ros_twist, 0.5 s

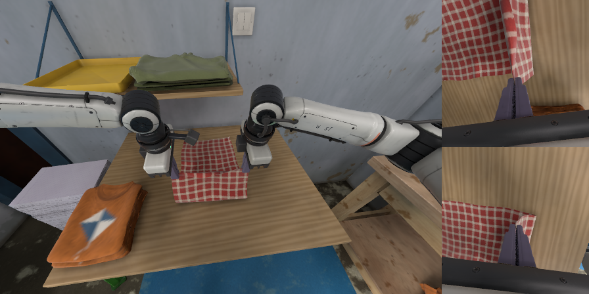R 457 -122 988, 20 0 -98, -98 -1 -20, 2. L 454 112 988, 20 0 -98, -98 0 -20, 3. Base. Head -6 43. Camera 152 -8 1378, 73 -7 -68, -10 -100 0

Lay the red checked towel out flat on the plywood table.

right_twist: {linear: {x: 0.091, y: 0.002, z: -0.074}, angular: {x: 0.00, y: -0.18, z: 0.00}}
right_gripper: {position: 0.006}
left_twist: {linear: {x: 0.092, y: 0.000, z: -0.075}, angular: {x: 0.00, y: -0.18, z: 0.00}}
left_gripper: {position: 0.004}
cmd_vel: {linear: {x: 0.000, y: 0.000}, angular: {z: 0.000}}
head: {pan: 0.00, tilt: 0.00}
